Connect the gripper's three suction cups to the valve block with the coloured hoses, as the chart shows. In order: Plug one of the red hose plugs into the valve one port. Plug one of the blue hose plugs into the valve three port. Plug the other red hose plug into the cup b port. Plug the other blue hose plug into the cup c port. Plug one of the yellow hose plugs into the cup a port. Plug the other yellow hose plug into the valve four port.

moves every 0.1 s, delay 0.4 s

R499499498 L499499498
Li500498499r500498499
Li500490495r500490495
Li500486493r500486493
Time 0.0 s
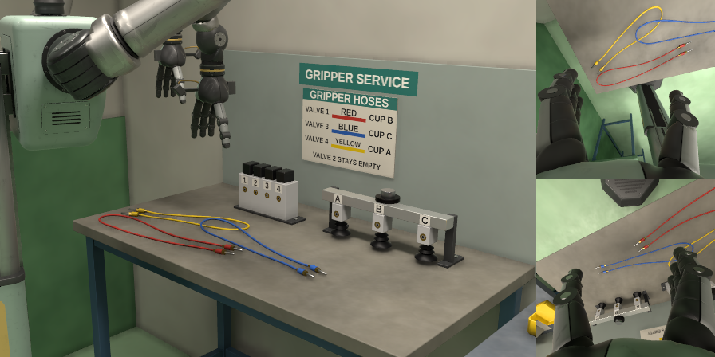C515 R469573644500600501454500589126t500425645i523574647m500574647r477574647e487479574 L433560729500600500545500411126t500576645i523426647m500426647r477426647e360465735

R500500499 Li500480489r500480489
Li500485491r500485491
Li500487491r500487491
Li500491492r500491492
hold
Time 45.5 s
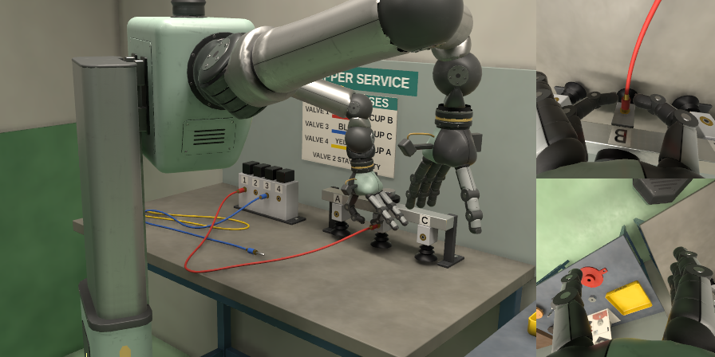C515 R579581519500600501462500593126t500425645i523574647m500574647r477574647e546498454 L568635664513599495429513570020t500520629i523398629m500482631r477399631e496539694

L452499510500529501500
L453499510500530500500
L453500510500530500500
L453500510500529500500
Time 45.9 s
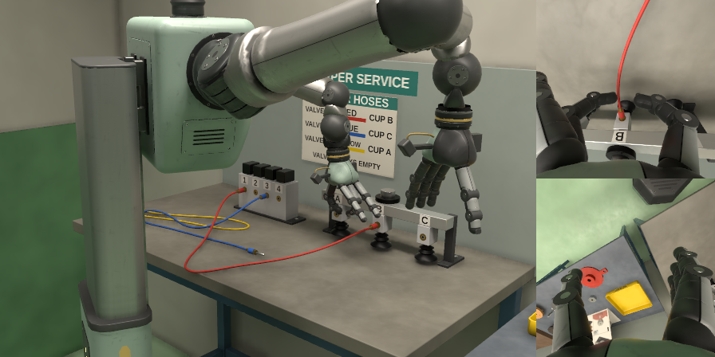C515 R579581519500600501462499593126t500425645i523574647m500574647r477574647e546498454 L550628658512599493449512585021t500520629i523397629m500481631r477398629e485535702

L453499509500529500500
L452499510500530500500
L453499510500529499500
L453501509500529499500
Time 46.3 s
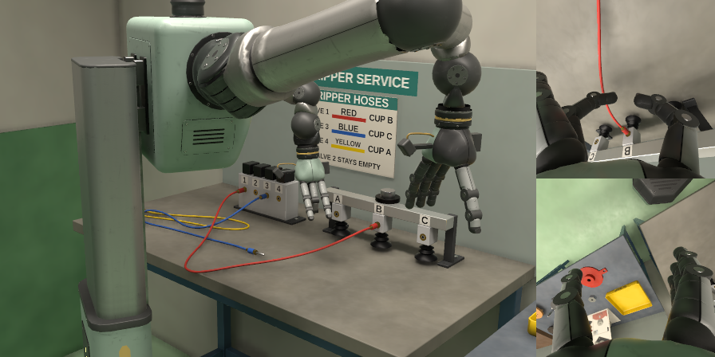C515 R579581519500600501462500593126t500425645i523574647m500574647r477574647e546498454 L529628663508599489492512599021t500520629i523397629m500481631r477398629e468532709

L453504509500528500500
L455513508500524500500
L459522506500518500500
L471523504500510500500
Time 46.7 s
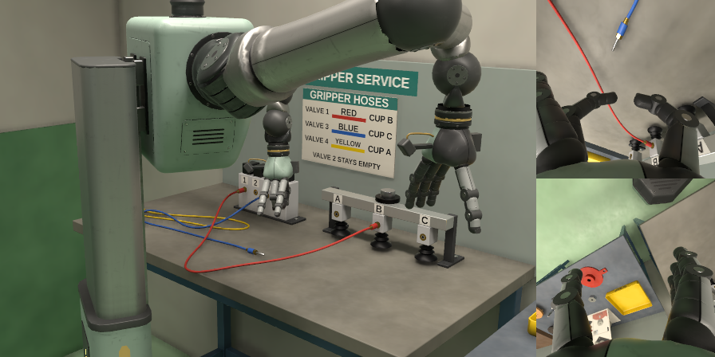C515 R579581519500600501462500593126t500425645i523574647m500574647r477574647e547498455 L508628667504599487536511593021t500520629i523397629m500481631r477398629e449531712

L483519502
L492510500
hold
hold
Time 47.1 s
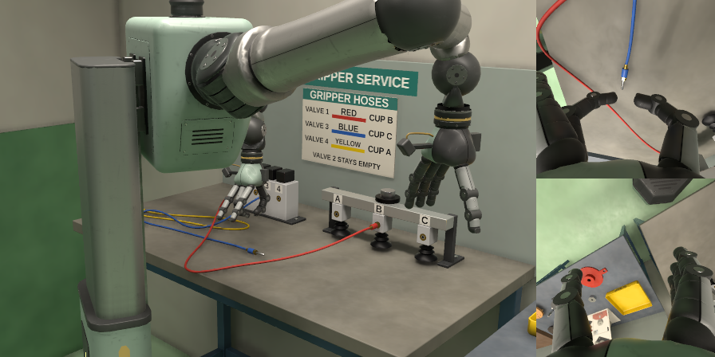C515 R579581519500600501462500593126t500425645i523574647m500574647r477574647e547498455 L490635670500599486563511577021t500520629i523397629m500481631r477398629e433531711

hold
hold
hold
L500500499
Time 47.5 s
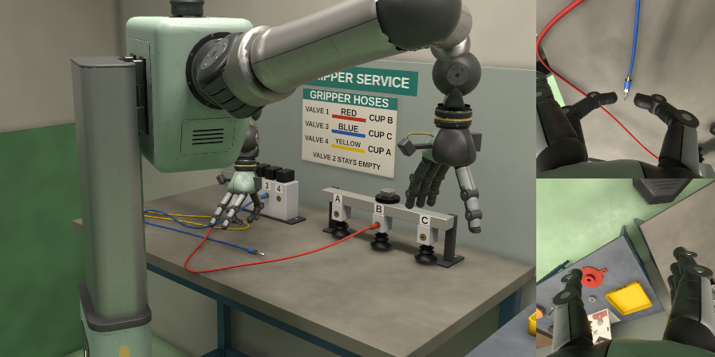C515 R579581519500600501462500593126t500425645i523574647m500574647r477574647e547498455 L487639671500599486564511576021t500520629i523397629m500481631r477398629e430531710

hold
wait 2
L500511498500502500500
L501524496500503500500e518507502
L501532496500504500500e523511501
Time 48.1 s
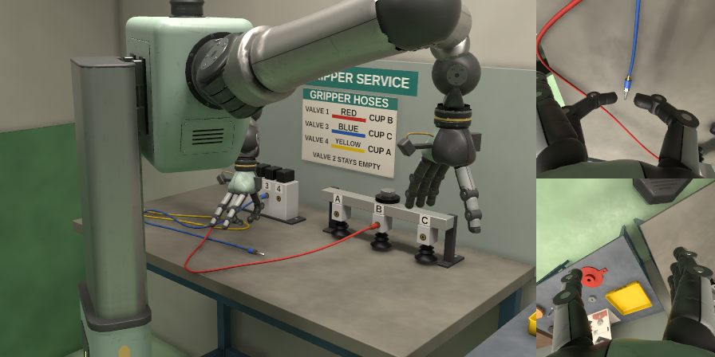C515 R579581519500600501462500593126t500425645i523574647m500574647r477574647e547498455 L487639671500599486564511576021t500520629i523397629m500481631r477398629e431532710

L502533497501504500500e521513501
L500529497e517512500
L499522498500501499500t500498500m500502500e512509499
L498514499t500495500m500505500
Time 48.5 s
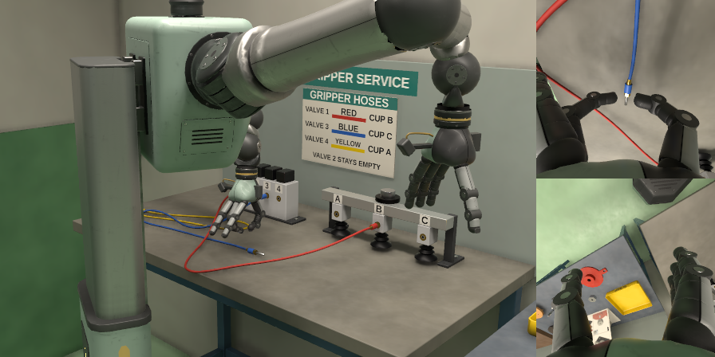C515 R579581519501600501462500593126t500425645i523574647m500574647r477574647e547498455 L488646669499599486567511574021t500520629i523397629m500481631r477398629e434533711

L499507499t500495500
L499503500m500505500
Lt500498501m500505500
Lt500498501m500505500
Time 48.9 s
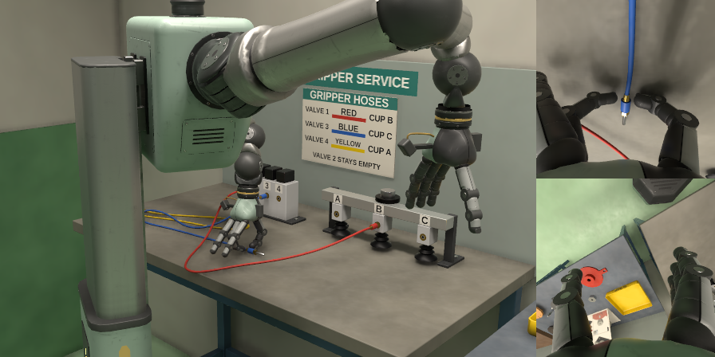C515 R579581519500600501462500593126t500425645i523574647m500574647r477574647e547498455 L488658669499599486569511572020t500520629i523397629m500482631r477398629e442538711

Lm500505500
Lt500498502m500505500
Lt500502501m500501499
Lt500498499i500503502m500507495r500502502
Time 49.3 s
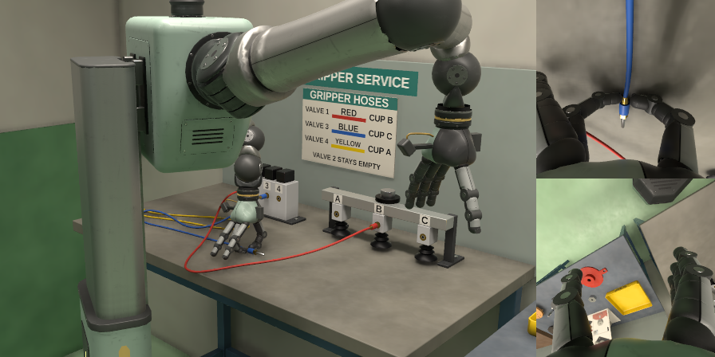C515 R579581519500600501462500593126t500425645i523574647m500574647r477574647e547498455 L489659669500599487569510572009t500515627i523397629m500488631r477398629e442539711

Lt500492496i500506505m500515490r500506505
Lt500489495i500506505m500519487
L498500499i500506505r500506505
L498495499i500506505r500506505
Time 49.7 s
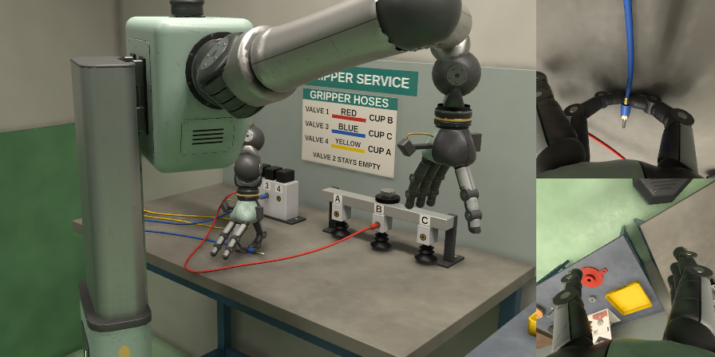C515 R579581519500600501462500593126t500425645i523574647m500574647r477574647e547498455 L489659669500599487569510572005t500514628i523398629m500491631r477398629e442539711

L498489499i500507505m500518488r500507505
L499483500t500493497i500507504m500514492r500507505
L499480500t500496499i500507504m500509496r500507504
L499478500i500507504r500507504
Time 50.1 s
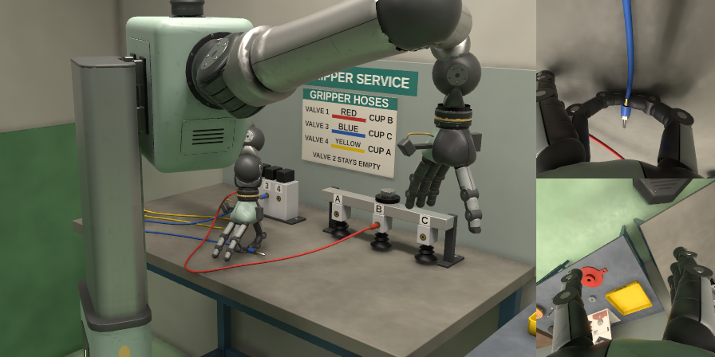C515 R579581519500600501462500593126t500425645i523574647m500574647r477574647e547498455 L488659669499599486569510572001t500512627i523404635m500493629r477404634e443539711

L500478499i500507504
L499486499t500495498i500507504m500510494r500506503
L500495500
Li500504502r500505502
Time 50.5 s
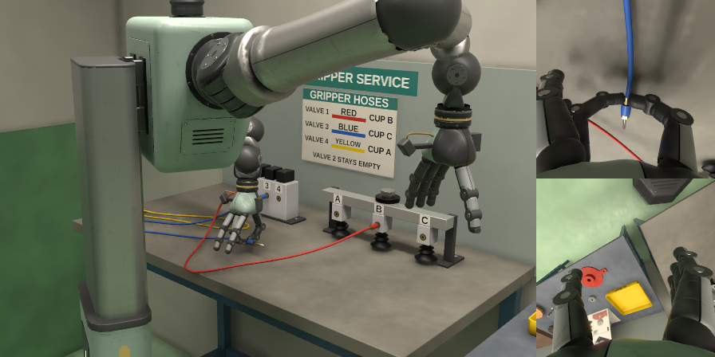C515 R579581519500600501462500593126t500425645i523574647m500574647r477574647e547498455 L488652669499599486569510572002t500513628i523413640m500492631r477412640e439536711

Lr500504502
L500498499500499500500t500494497m500512493
L509491495500495500500t500492496m500514491
L520484490500490500500i500501500
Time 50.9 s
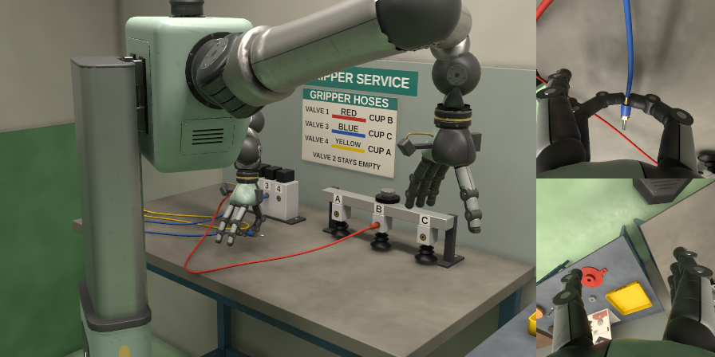C515 R579581519500600501462500593126t500425645i523574647m500574647r477574647e547498455 L488647669499599486569510572002t500513628i523420644m500492631r477418643e437534711

L533477484501484501500m500514491r500501500
L544474480501479501500
L551476477500476501500t500490495m500517489e552496498
L554481475500474501500t500489493m500520486
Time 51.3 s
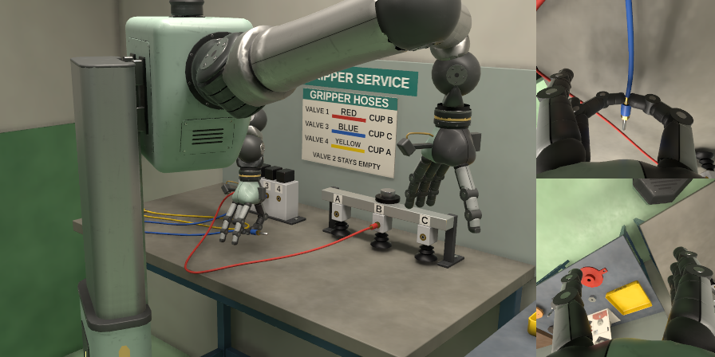C515 R579581519500600501462500593126t500425645i523574647m500574647r477574647e547498455 L491644667500599486565511575002t500512628i523421645m500492631r477422645e438534711

L554487475500474501500t500487492m500522484
L554492474500473500500t500485491m500524481
L555496475500473500500t500484490m500526479
L555499475500473500500t500483489m500527478
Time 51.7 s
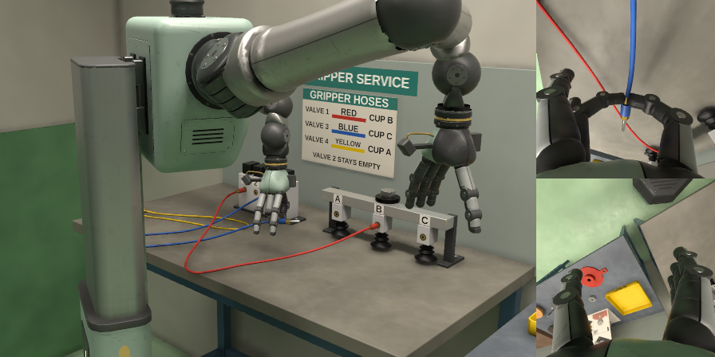C515 R579581519500600500462500593126t500425645i523574647m500574647r477574647e547498455 L512634659503599487537511592001t500512628i523422645m500493631r477423645e455533711

L555499474500473500500
L555499474500473500500e549504469
L554501475500474500500e546503466
L554504475500474500500
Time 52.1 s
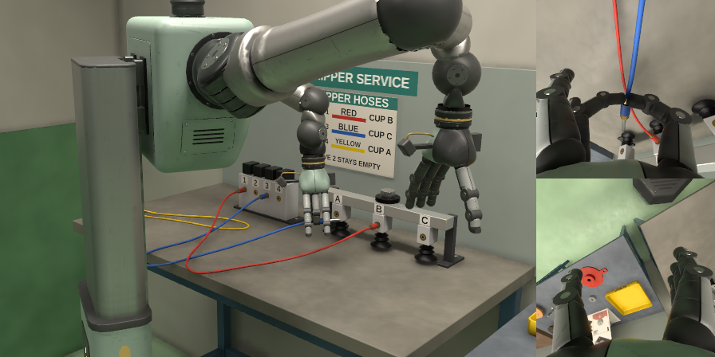C515 R579581519500600501462500593126t500425645i523574647m500574647r477574647e547498455 L537632648507599489497511599001t500511628i523422645m500493631r477423645e479535704

L550508477500475499500
L548510481499477499500
L543514491499482499500
L535517503500488499500
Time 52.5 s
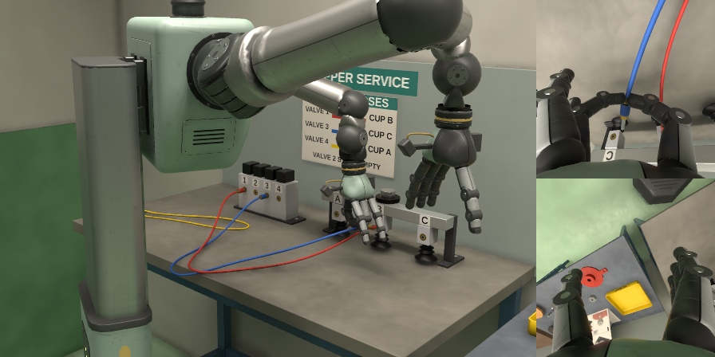C515 R579581519500600501462500593126t500425645i523574647m500574647r477574647e546498455 L562632636509599492457511590000t500511628i523422645m500493631r477423645e501538691

L525516511500493499500
L516512513
L507506509t500485490i500501500m500526479
Lm500527478
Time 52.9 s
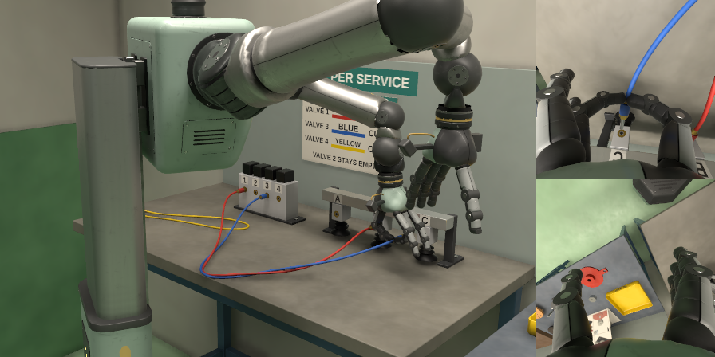C515 R579581519500600501462500593126t500425645i523574647m500574647r477574647e546498454 L583638630511599494432512572000t500511628i523422645m500493631r477423645e516543674

Lt500487492i500501501m500523483r500501501
Lt500491495i500503502m500518488r500504502
Lt500493496i500502501m500515491r500503501
Li500501500r500501500
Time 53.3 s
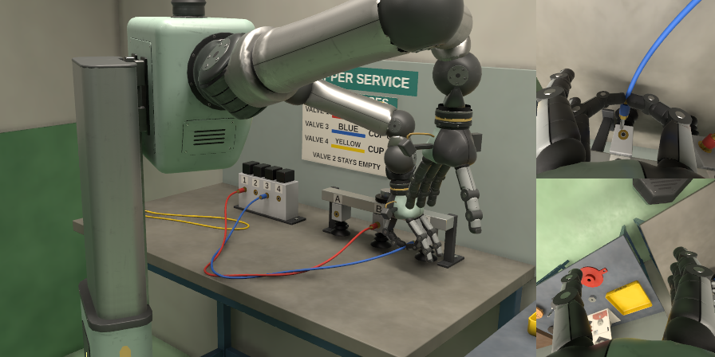C515 R579581519500600501462500593126t500425645i523574647m500574647r477574647e546498454 L589643634512599495429512569000t500511628i523423645m500493631r477423645e519545668

L498499502i500499499r500498499
hold
hold
hold
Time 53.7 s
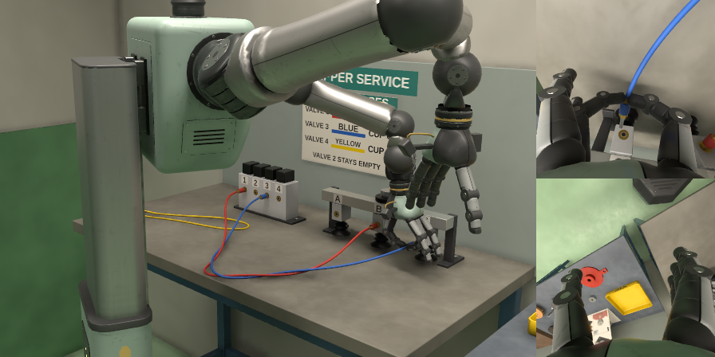C515 R579581519500600501462500593126t500425645i523574647m500574647r477574647e546498454 L589643634512599495429512569001t500511628i523425646m500493632r477426646e519545668

L500498506
L502498511501500499500
L503499512
L504501510
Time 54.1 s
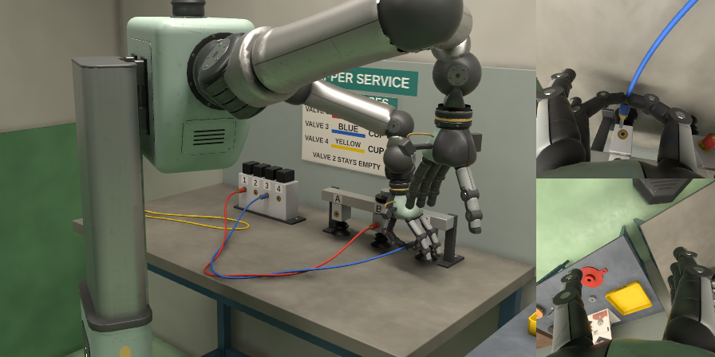C515 R579581519500600501462500593126t500425645i523574647m500574647r477574647e546498454 L589643634512599495429512569001t500512628i523424645m500493632r477423645e519545668

L505502508
L505501506
L505496503t500490494i500498500m500518487r500499500
L507492502500499500500t500488493m500521485
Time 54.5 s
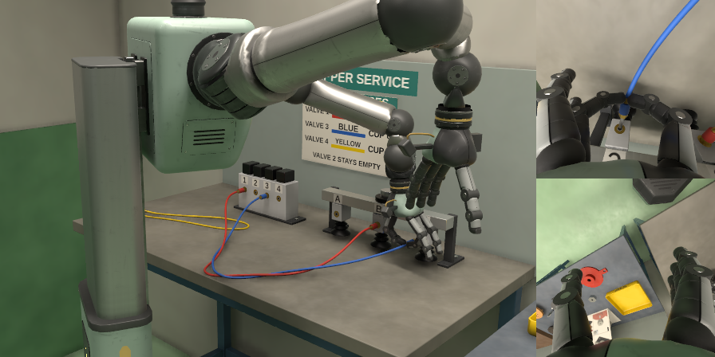C515 R579581519500600501462500593126t500425645i523574647m500574647r477574647e546498454 L590643638513599496429512569001t500512628i523424645m500493632r477423645e518545669

L510493506t500486491i500499500m500523482
L511497512t500485490m500525480
L512499515t500483488m500527477
L513499517m500528476
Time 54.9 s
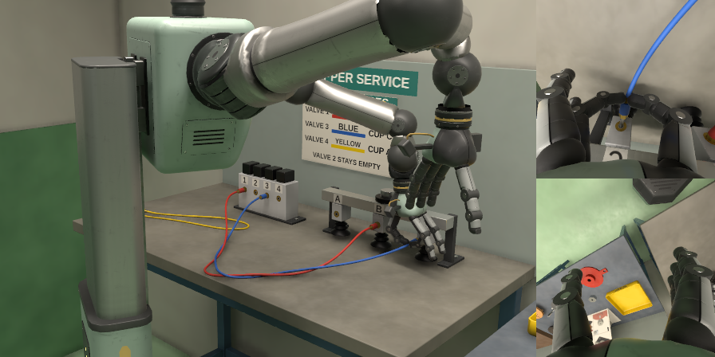C515 R579581519500600501462500593126t500425645i523574647m500574647r477574647e546498454 L593643639512599495429512570001t500512628i523422645m500493632r477423645e519545667

L515498520
L515499519
L512499516
hold
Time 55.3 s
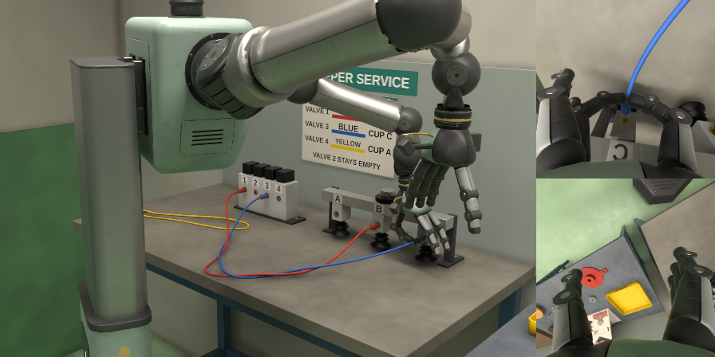C515 R579581518501600501462499593126t500425645i523574647m500574647r477574647e547498455 L596642641511599495429512570001t500511628i523422645m500493631r477422645e521544664

hold
hold
L503499507
L496499500e494496512
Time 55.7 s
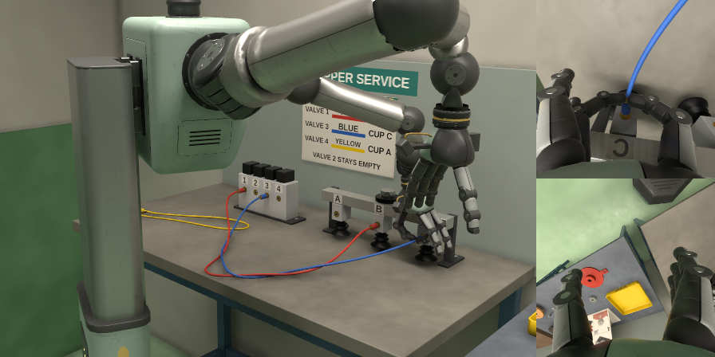C515 R578581518501600501462499593126t500425645i523574647m500574647r477574647e547498455 L597642642511599495429512570001t500512628i523422645m500493631r477422645e523544660

L494499498
hold
hold
hold
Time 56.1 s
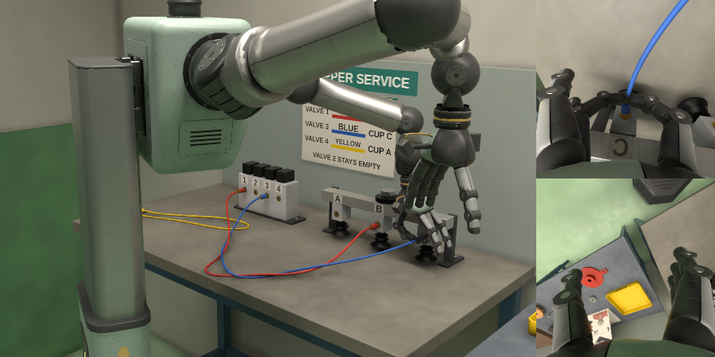C515 R579581519500600501462499593126t500425645i523574647m500574647r477574647e547498455 L597642642513599496429512569001t500511628i523422645m500493631r477422645e522544662

hold
Ri500505498r500505498
Ri500514493r500514493
Ri500523487r500523487
